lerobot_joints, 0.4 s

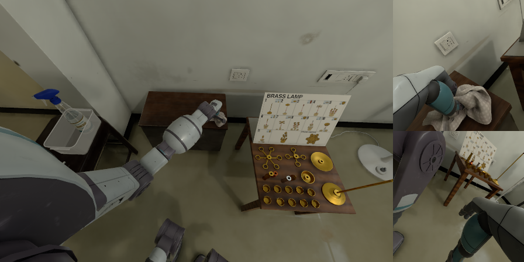R joints -32 17 3 116 -9 -12 26, 107 -303 342, 1 0 -100, 100 0 1, 119, tips 21 -14 152, 30 130 154, 6 130 155. L joints 49 13 -14 83 -4 -48 26, 833 234 430, 19 3 -98, -97 -13 -19, 0, tips 20 -47 154, 30 -64 155, 6 -61 152. Torso joints 280. Base. Head 30 58. Camera 237 34 1214, 46 26 -85, 50 -87 0
{"right_j1.pos": -32.2, "right_j2.pos": 17.1, "right_j3.pos": 2.7, "right_j4.pos": 116.4, "right_j5.pos": -9.5, "right_j6.pos": -11.6, "right_j7.pos": 26.4, "right_grip.pos": 100, "right_thumb_x.pos": 21.3, "right_thumb_y.pos": -13.6, "right_thumb_z.pos": 151.9, "right_index_x.pos": 29.9, "right_index_y.pos": 129.6, "right_index_z.pos": 153.6, "right_middle_x.pos": 5.8, "right_middle_y.pos": 130.3, "right_middle_z.pos": 154.5, "left_j1.pos": 49.5, "left_j2.pos": 13.1, "left_j3.pos": -13.7, "left_j4.pos": 82.6, "left_j5.pos": -3.8, "left_j6.pos": -48.2, "left_j7.pos": 25.9, "left_grip.pos": 0, "left_thumb_x.pos": 20.4, "left_thumb_y.pos": -46.8, "left_thumb_z.pos": 153.5, "left_index_x.pos": 30.3, "left_index_y.pos": -63.7, "left_index_z.pos": 155.3, "left_middle_x.pos": 6.0, "left_middle_y.pos": -60.7, "left_middle_z.pos": 152.4, "t1.pos": 279.7, "forward.pos": 0.0, "left.pos": 0.0, "turn_left.pos": 0.0, "pan.pos": 30.0, "tilt.pos": 58.1}

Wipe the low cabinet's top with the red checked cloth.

{"right_j1.pos": -32.2, "right_j2.pos": 17.0, "right_j3.pos": 2.7, "right_j4.pos": 116.5, "right_j5.pos": -9.5, "right_j6.pos": -11.5, "right_j7.pos": 26.4, "right_grip.pos": 100, "right_thumb_x.pos": 21.2, "right_thumb_y.pos": -13.5, "right_thumb_z.pos": 151.9, "right_index_x.pos": 30.0, "right_index_y.pos": 129.5, "right_index_z.pos": 153.6, "right_middle_x.pos": 5.7, "right_middle_y.pos": 130.2, "right_middle_z.pos": 154.5, "left_j1.pos": 47.6, "left_j2.pos": 11.4, "left_j3.pos": -15.4, "left_j4.pos": 85.1, "left_j5.pos": -5.1, "left_j6.pos": -48.0, "left_j7.pos": 25.1, "left_grip.pos": 0, "left_thumb_x.pos": 26.4, "left_thumb_y.pos": -84.8, "left_thumb_z.pos": 136.0, "left_index_x.pos": 27.9, "left_index_y.pos": -36.8, "left_index_z.pos": 142.4, "left_middle_x.pos": 6.7, "left_middle_y.pos": -52.8, "left_middle_z.pos": 148.2, "t1.pos": 279.7, "forward.pos": 0.1, "left.pos": 0.0, "turn_left.pos": 0.0, "pan.pos": 29.9, "tilt.pos": 58.1}
